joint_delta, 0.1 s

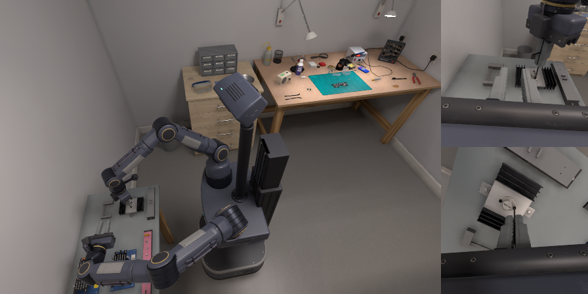R joints -27 51 -10 71 -12 66 -8, 554 -36 87, 0 0 -100, -56 83 0, 3. L joints 24 62 32 57 28 73 74, 625 90 143, 1 -97 -25, -100 -1 0, 20. Torso joints 445. Base. Camera 179 595 1150, -11 -65 -75, -98 18 0

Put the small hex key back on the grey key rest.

R511487504487525516521497 L491504500509502483498500 B500500500
